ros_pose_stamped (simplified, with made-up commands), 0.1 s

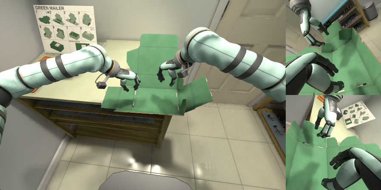R 516 -39 966, -8 -9 -99, 61 78 -12, 35, tips 13 16 104, 18 63 105, 3 63 105. L 494 109 931, 1 -5 -100, -41 91 -5, 22, tips 13 -21 104, 18 -55 106, 3 -56 105. Base. Head 7 43. Camera 160 11 1328, 60 9 -79, 12 -99 -2
right_pose: {position: {x: 0.5164, y: -0.0395, z: 0.9663}, orientation: {x: -0.325, y: -0.944, z: 0.055, w: 0.023}}
right_gripper: {position: 0.0345}
right_thumb: {thumb_x: 0.0126, thumb_y: 0.0160, thumb_z: 0.1040}
right_index: {index_x: 0.0180, index_y: 0.0631, index_z: 0.1050}
right_middle: {middle_x: 0.0030, middle_y: 0.0632, middle_z: 0.1051}
left_pose: {position: {x: 0.4940, y: 0.1093, z: 0.9305}, orientation: {x: 0.208, y: -0.978, z: 0.024, w: 0.001}}
left_gripper: {position: 0.0225}
left_thumb: {thumb_x: 0.0129, thumb_y: -0.0209, thumb_z: 0.1042}
left_index: {index_x: 0.0176, index_y: -0.0555, index_z: 0.1055}
left_middle: {middle_x: 0.0034, middle_y: -0.0565, middle_z: 0.1052}
base: {forward: 0.0000, left: 0.0000, turn_left: 0.000}
head: {pan: 0.120, tilt: 0.751}

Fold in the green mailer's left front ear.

right_pose: {position: {x: 0.5185, y: -0.0147, z: 0.9209}, orientation: {x: -0.327, y: -0.941, z: 0.077, w: 0.024}}
right_gripper: {position: 0.0348}
right_thumb: {thumb_x: 0.0127, thumb_y: 0.0158, thumb_z: 0.1040}
right_index: {index_x: 0.0180, index_y: 0.0636, index_z: 0.1048}
left_pose: {position: {x: 0.4744, y: 0.1691, z: 0.9290}, orientation: {x: 0.193, y: -0.976, z: 0.104, w: -0.009}}
left_gripper: {position: 0.0193}
left_thumb: {thumb_x: 0.0129, thumb_y: -0.0219, thumb_z: 0.1042}
left_index: {index_x: 0.0176, index_y: -0.0555, index_z: 0.1045}
left_middle: {middle_x: 0.0034, middle_y: -0.0555, middle_z: 0.1051}
base: {forward: 0.0000, left: 0.0001, turn_left: 0.000}
